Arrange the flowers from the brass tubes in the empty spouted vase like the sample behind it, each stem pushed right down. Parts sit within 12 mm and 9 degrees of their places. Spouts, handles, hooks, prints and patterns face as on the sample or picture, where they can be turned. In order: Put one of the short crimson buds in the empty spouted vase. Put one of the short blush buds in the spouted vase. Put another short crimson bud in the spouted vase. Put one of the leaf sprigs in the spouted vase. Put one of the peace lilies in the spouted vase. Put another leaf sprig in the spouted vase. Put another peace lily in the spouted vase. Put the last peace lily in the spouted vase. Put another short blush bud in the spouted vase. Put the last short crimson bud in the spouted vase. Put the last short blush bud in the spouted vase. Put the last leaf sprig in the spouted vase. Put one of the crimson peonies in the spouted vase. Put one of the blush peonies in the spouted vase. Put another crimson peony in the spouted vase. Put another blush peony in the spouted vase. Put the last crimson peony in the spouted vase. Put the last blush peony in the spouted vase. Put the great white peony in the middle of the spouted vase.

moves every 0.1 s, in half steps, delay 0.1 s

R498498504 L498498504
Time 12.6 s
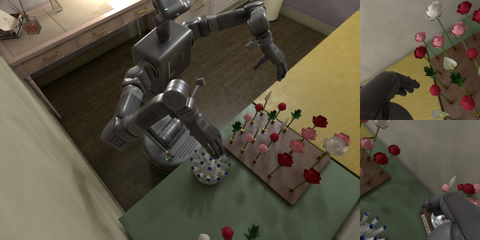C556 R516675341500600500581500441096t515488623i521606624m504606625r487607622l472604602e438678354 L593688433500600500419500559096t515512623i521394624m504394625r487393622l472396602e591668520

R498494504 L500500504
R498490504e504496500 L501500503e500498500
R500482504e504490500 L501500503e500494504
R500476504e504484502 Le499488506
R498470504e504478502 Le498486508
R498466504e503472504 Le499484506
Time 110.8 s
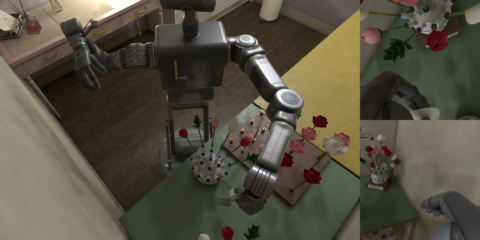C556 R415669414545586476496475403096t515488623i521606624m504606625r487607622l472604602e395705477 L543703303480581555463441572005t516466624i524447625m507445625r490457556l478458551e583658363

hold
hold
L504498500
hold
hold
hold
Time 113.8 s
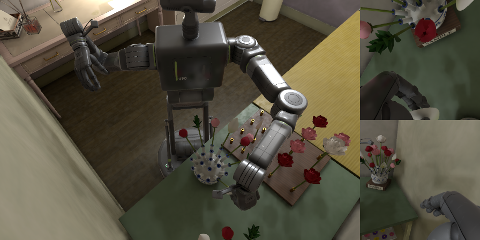C556 R415669414546586476496475403096t515488623i521606624m504606625r487607622l472604602e395705477 L540711308483584552463446575005t515466624i524447625m506445625r490457556l478458551e588661364

L495522515
L496518513
L497514510
L498512508
hold
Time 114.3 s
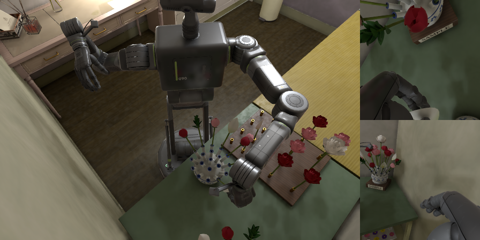C556 R415669414546586476496475403096t515488623i521606624m504606625r487607622l472604602e395705477 L539715311484584552463446575005t515467624i524447625m506445625r490457556l478458551e590663365

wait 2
L501502503t501497499i499502499m500501499
L502500501t501500500i500500501m500501500
L503498499t500501500i500499500m500499500
L504496497t500501500i500498500m500498500
L506484492t500502500i500498499m500497500
L508472484t500503500i500497500m500497500
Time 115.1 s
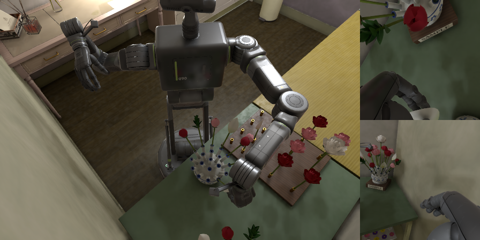C556 R415669414546586476495475403096t515488623i521606624m504606625r487607622l472604602e395705477 L539714311484584552463446575010t515469624i524445625m506443625r490457556l478458551e590663365

L514462485t500508500i500487500m500490500r500501504l500502503
L522458491499502502500m500490500l500501503
L536458513495510506500t500503501r500503504l500501503
L547464535490518511500r500501505l501502504
L548474542488524514500t500499500i500499500r500501505e587496541
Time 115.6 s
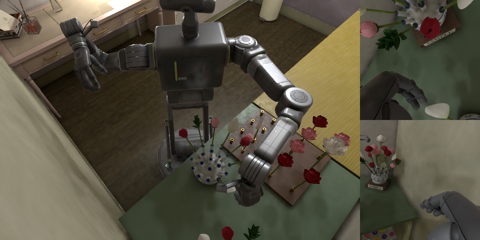C556 R415669413546586476496476403096t515488623i521606624m504606625r487607622l472604602e395705477 L546705312484585550470447579028t515476625i524432625m506432625r490460561l478460555e597659368

L540480540487528516500r500500504l501501503e580500545
L530484533487530516500
L526488529487530516500r500500502l500500502
L525490526487530516500r500500501
L524490528487532516500
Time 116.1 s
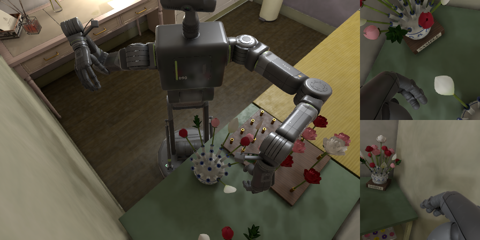C556 R415669414546586476496475403096t515488623i521606624m504606625r487607622l472604602e395705477 L554701320484588544499455589028t515475624i524432625m506432625r490460566l478461559e614661378

L524492528488532514500
L522492527488532514500
L522494527488532514500
L522494527488532514500
L522494527488532514500
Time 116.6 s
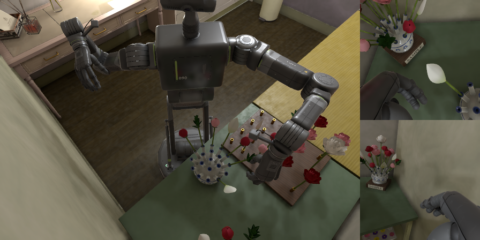C556 R415669414546586476496475403096t515488623i521606624m504606625r487607622l472604602e395705477 L559699327485591539530467590028t515475624i524432625m506432625r490460566l478461559e625665388

L521494529489532513500
L521494529487532512500
L520496528487534512500
L520496528489534513500
L520498528490534511500e519502530
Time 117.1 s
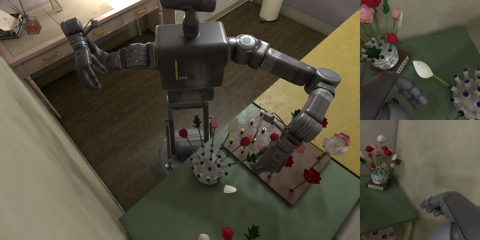C556 R415669414545586476496475403096t515488623i521606624m504606625r487607622l472604602e395705477 L565698335485593533558481579028t515475624i524432625m506432625r490460566l478461559e632668398

L519498530489534508500
L519498530489534508500
L519500530490534511500
L519500530490534511500
L516502530489536508500
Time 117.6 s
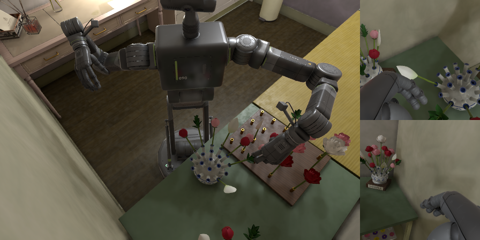C556 R415669414545586476496475403096t515488623i521606624m504606625r487607622l472604602e395705477 L569698343487595528580494559028t515475624i524432625m506432625r490460566l478461559e636669405

L516502530490536506500
L516502530490536506500
L515502528490534506500
L514504530490534506500
L514504530491536504500
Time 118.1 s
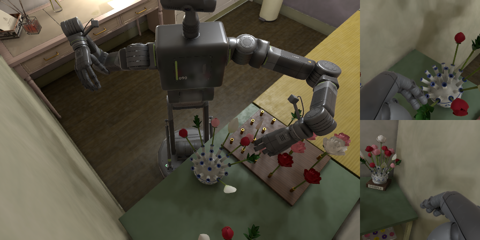C556 R415669414545586476496475403096t515488623i521606624m504606625r487607622l472604602e395705477 L573698350489597523594502535028t515475624i524432625m506432625r490460566l478461559e638670409

L514504530491536504500
L512506530491536504500
L513506533491536504500
L513506531492536503500
L512506530492536503500e505492512
